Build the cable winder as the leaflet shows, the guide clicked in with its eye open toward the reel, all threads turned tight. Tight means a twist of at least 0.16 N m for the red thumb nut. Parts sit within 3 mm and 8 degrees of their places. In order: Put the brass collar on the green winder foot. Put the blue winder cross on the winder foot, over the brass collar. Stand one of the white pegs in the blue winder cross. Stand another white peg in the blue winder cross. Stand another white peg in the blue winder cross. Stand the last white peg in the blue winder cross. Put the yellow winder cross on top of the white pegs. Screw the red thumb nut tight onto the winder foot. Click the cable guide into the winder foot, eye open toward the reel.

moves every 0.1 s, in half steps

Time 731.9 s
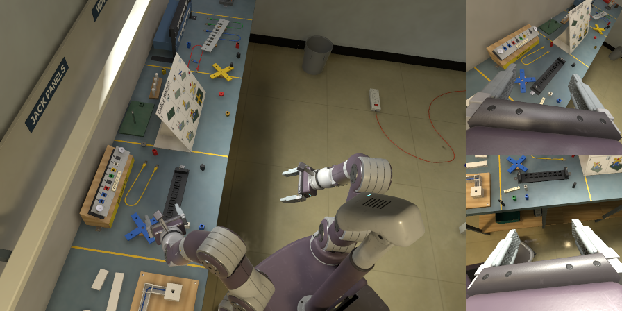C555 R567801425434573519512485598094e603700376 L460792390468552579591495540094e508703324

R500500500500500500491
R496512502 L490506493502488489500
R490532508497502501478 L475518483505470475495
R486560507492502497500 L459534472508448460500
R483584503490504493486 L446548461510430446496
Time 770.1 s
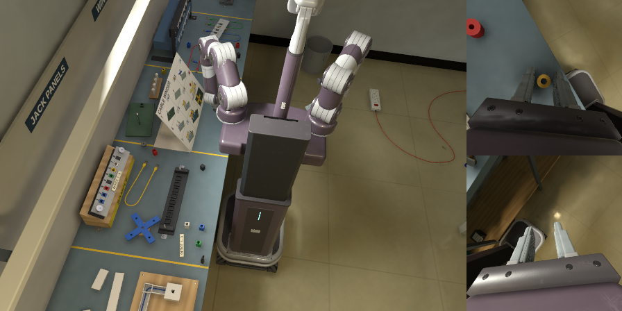C555 R618844566467587538576501564036e632724536 L519885588539585536567500426022e492767576

L500498498500500500465
hold
L500484498
L499460496
L485438494502498500500
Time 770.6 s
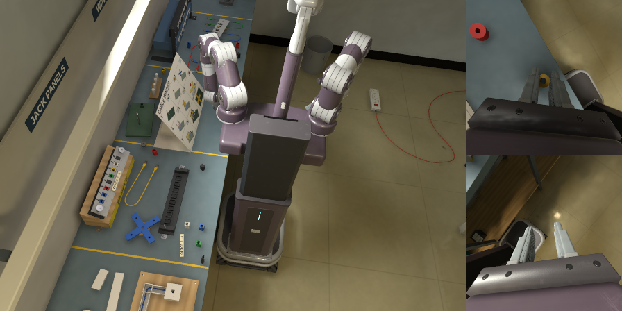C555 R618844566467587538576501564036e632724536 L519880588539585536568500426021e492764575

L466428489502492500500
L445422486500486500500
L431418484500482500500
L425414483500482500500
L422412481500482500500
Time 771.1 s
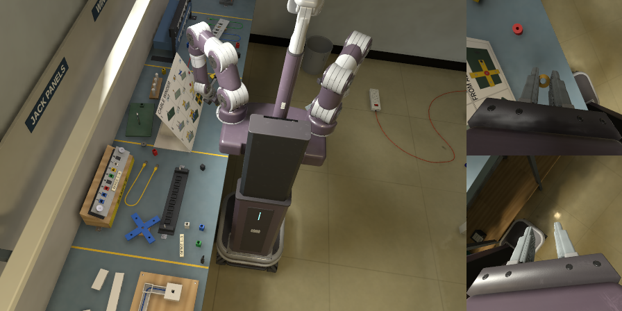C555 R618844566467587538576501564036e633724536 L503859584534585541577501436021e482743563

L422414481498480500500
L422414481498480500500
L422414481500480500500
L420416481500480500500
L419418484500478500500
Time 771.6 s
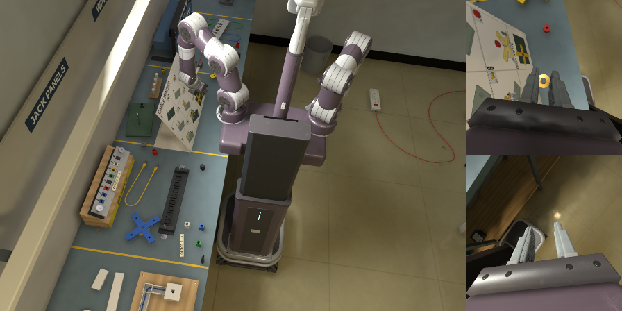C555 R618844566467587538576501564036e633724536 L483837580526585547587500451021e478722546

L416418482500478498500
L413422483500478500500
L408426481500478500500
L404432482500478500500
L400438480500476500500
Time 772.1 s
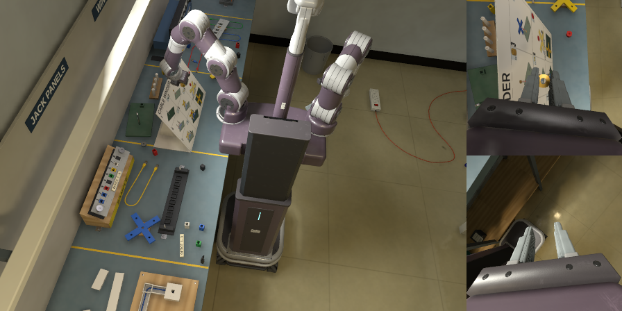C555 R618843566467587538576501564036e633724536 L463820576518584551594500467021e480710533

L394450479500476500500
L389462476502476502500
L387482474502474502500
L387502472500474502500
L391524472500474500500
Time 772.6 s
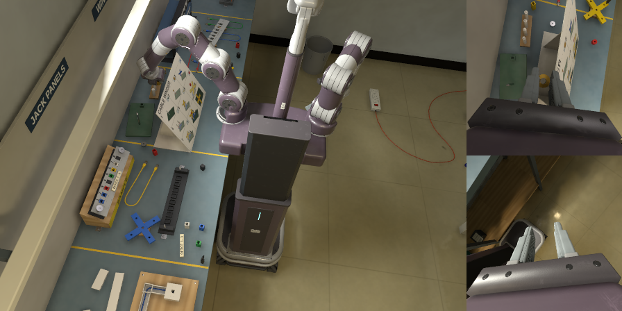C555 R618843566467586538576501564036e633724536 L432814570506584554600499490021e473712527

L399546471500476502500
L411566471498478502500
L423580469498478502500
L437590469498480502500
L447598467498482502500
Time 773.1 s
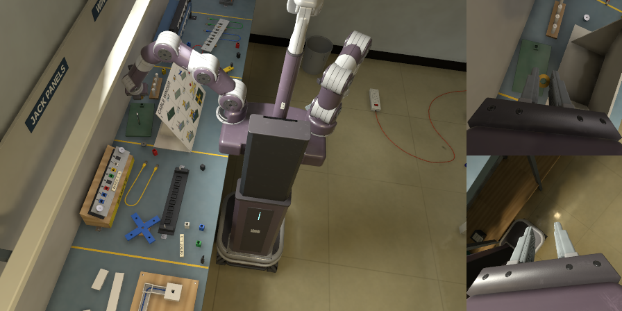C555 R618843566467587538576500564036e633724536 L411833562496584554600499509021e456727524

L457598468498482502500
L465598469498482502500
L476584473498486502500
L485564480498490502500
L492538487500492502500
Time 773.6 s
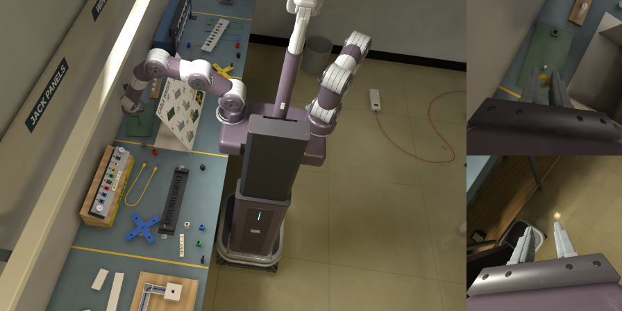C555 R618843566467587538576500564036e633724536 L404854556490585552598500520021e446745522

L497518492
hold
hold
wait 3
L504496501
hold
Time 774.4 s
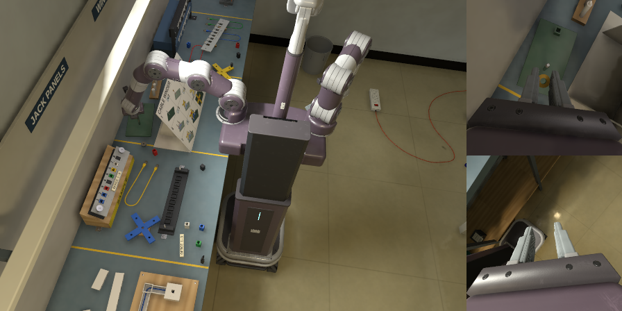C555 R618843566467587538576500564036e633724536 L403856556489585552598500522021e445747521

hold
hold
L501502520
L500506538
L500512542498500500500
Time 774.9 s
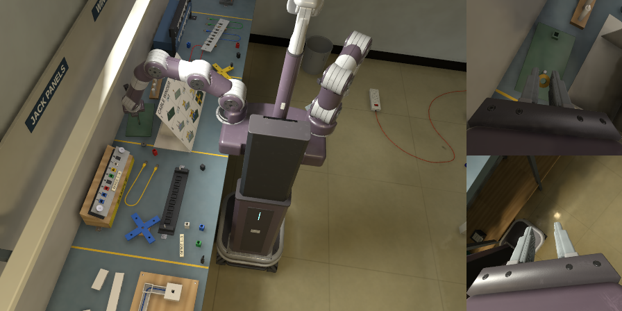C555 R618843566467587538576500564036e633724536 L403857561489585552598500521021e445748524

L501514536
L501518520
L503520506
L502514500
hold
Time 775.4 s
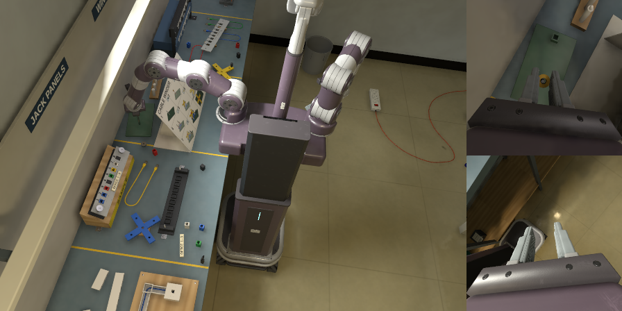C555 R618843566467587538576500564036e633724536 L403861564489585551598500522021e444752528

hold
hold
L502508498
L502524498
L502544498
L502558498
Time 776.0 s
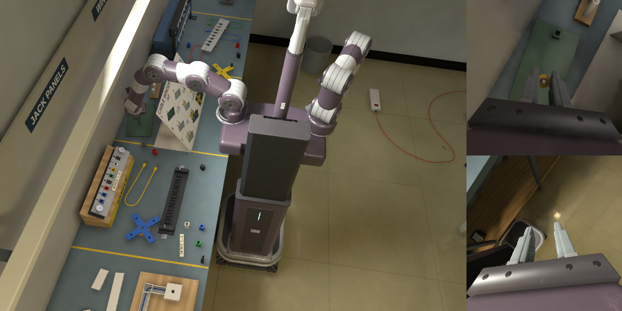C555 R618843566467587538576500564036e633724536 L403868564489585551598500521021e443757528

L502566498
L502564500
L502550500
L502532498
L502514498
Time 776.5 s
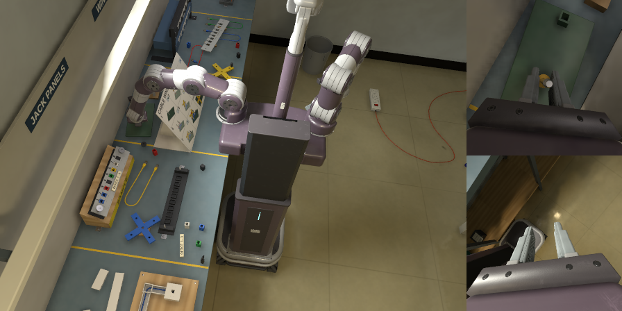C555 R618843566467587538576500564036e633724536 L403881564489585551598500521021e441770528

hold
hold
L502498500500500500514
hold
hold
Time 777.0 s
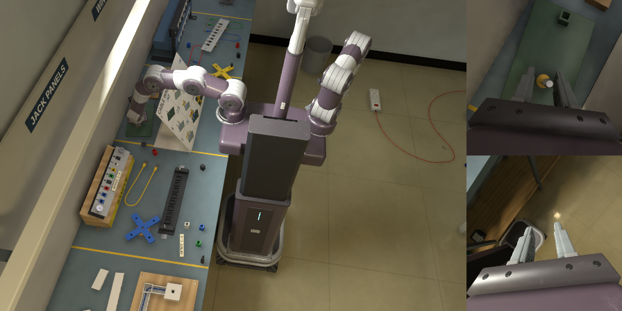C555 R618843566467587538576500564036e633724536 L403882564489585551598500521035e441771528

hold
L502494498
L504474485
L508452473
L510432470500500500497
L511418478500502500493
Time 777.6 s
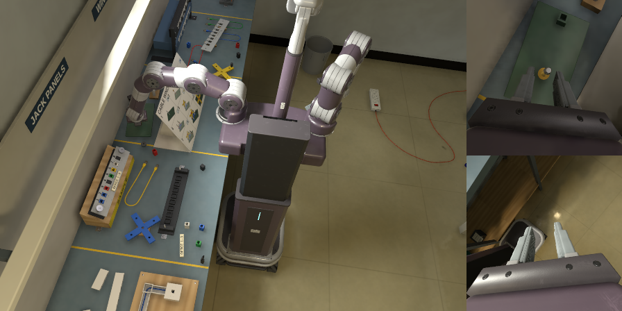C555 R618843566467587538576500564036e633724536 L404874560488585551598500522032e442763525

L507402495
L506392511500504498496
L509388521500506498500
L517386522
L528388524502506500500
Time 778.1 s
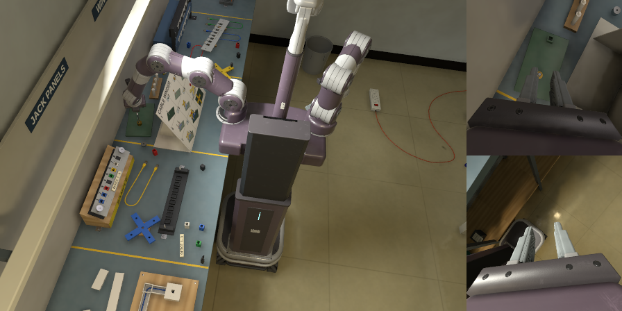C555 R618843566467587538576500564036e633724536 L406850561490585551598500519024e449740525

L538392527502508500500
L549396529502510498500
L557402532500510498507
L570412534500512498500
L578420537500514500517
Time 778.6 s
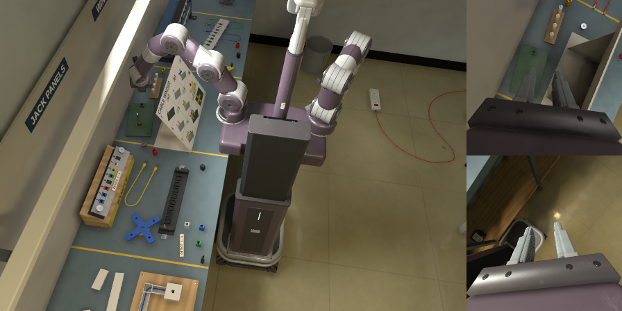C555 R618843566468587538576500564036e632724536 L418822569493585552599500512031e465719528

L591434539502516500500
L601452540502518498500
L609474538500522498500
L611492538500524498500e545474518
L611514536500524498500e530486524
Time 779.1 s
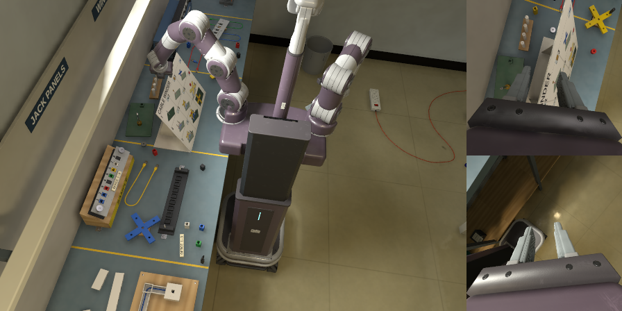C555 R618843566467587538576500564036e632724536 L444812579502585553600501495049e481708531

L608532532500524498500e519500530
L601548529500524498500e507514535
L597558528500522498500e500522542
L593566527500520500500e493530552
L593570525500520500500
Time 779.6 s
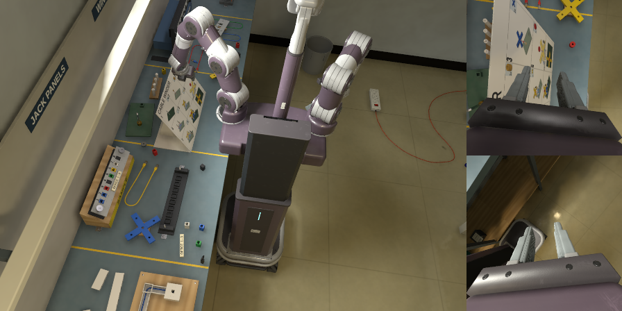C555 R618843566467587538577500564036e632724536 L469824587512585551597500476049e483711541

L590574523500520498500
L586574522502518500500
L582574522502518500500
L576568521500516500500
L559554516500512500500
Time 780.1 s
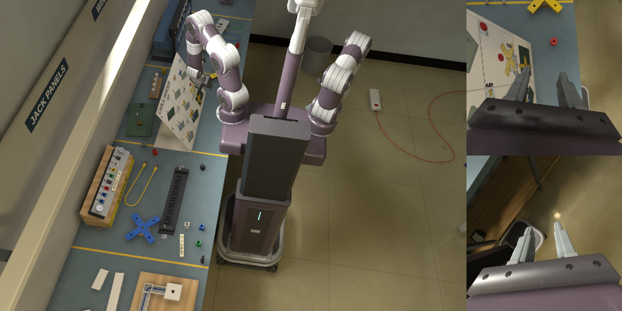C555 R618843566467587538577500564036e632724536 L490843593520585548592500461049e485726556

L542536510500510500500
L523518503
hold
hold
hold
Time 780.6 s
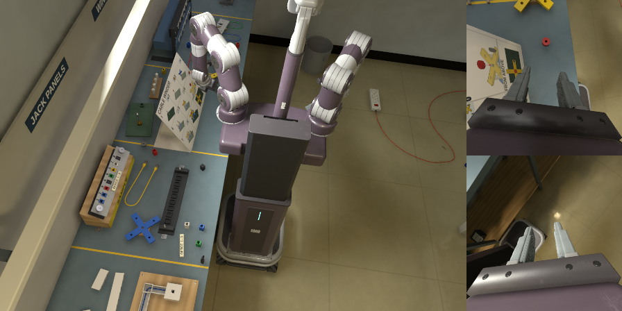C555 R618844566467587538576501564036e632724536 L495849595522586547590500457049e486730561

hold
hold
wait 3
B499499505
B497494518
B494488536
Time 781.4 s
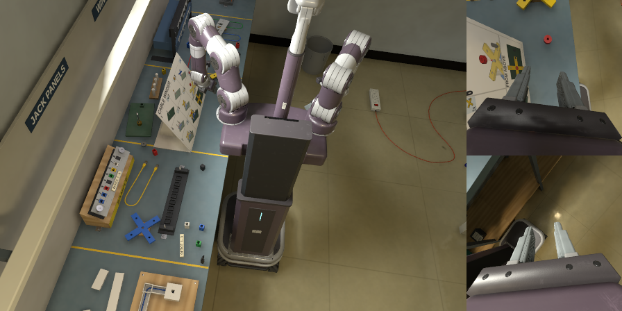C555 R617844567466587537574500567036e632724537 L493849592521586547592500460049e486730559

B491483552
B490481562
B490480563
B491482556
B493487542
